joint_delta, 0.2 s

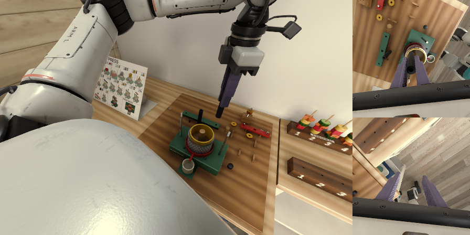R joints 122 46 -124 94 -69 79 69, 490 -279 205, 0 -1 -100, -50 -87 0, 60. L joints 119 39 -102 94 -68 95 9, 465 191 297, 0 1 -100, -71 -71 -1, 18. Torso joints 379. Base. Head 46 45. Camera 126 59 550, 49 51 -71, 72 -69 0

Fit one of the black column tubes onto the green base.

L499457517516517488560489 B500500500 E500499
